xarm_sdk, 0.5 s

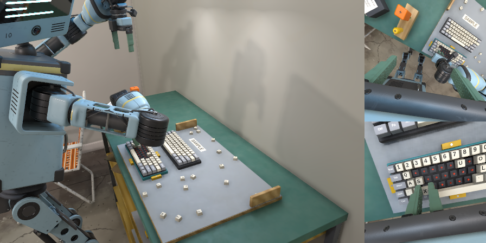R 351 -195 929, 16 -5 -99, -29 -96 1, 14. L 426 -70 1316, 0 0 -100, 0 -100 0, 110. Base. Camera -163 -1144 1516, 58 70 -43, 75 -66 -5
right.set_servo_cartesian([351.0, -195.3, 929.5, 179.7, -9.7, -16.5])
right.set_gripper_position(105)
left.set_servo_cartesian([426.2, -70.1, 1316.1, 179.9, 0.0, 0.1])
left.set_gripper_position(850)
base.move(0.0, 0.0, 0.0)

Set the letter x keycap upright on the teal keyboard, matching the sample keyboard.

right.set_servo_cartesian([352.1, -194.8, 917.9, 179.7, -9.7, -17.5])
right.set_gripper_position(68)
left.set_servo_cartesian([426.3, -70.0, 1315.9, 179.8, 0.0, 0.2])
